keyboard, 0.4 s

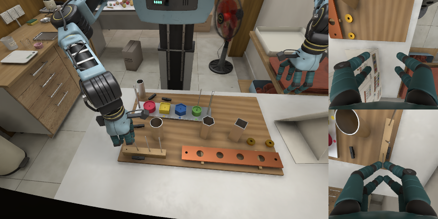R -144 469 280, 3 100 2, 11 2 -99, 1, tips 19 -9 131, 19 8 131, -19 7 131, -19 -7 131. L 433 413 458, 0 100 0, 6 0 100, 55, tips 18 36 130, 19 -36 131, -19 -36 131, -19 36 131. Base. Camera 608, -3 76 65, 100 4 0

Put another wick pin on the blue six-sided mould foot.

R> d3 r9 w2 k1 j2 x1 middle 0 1 0
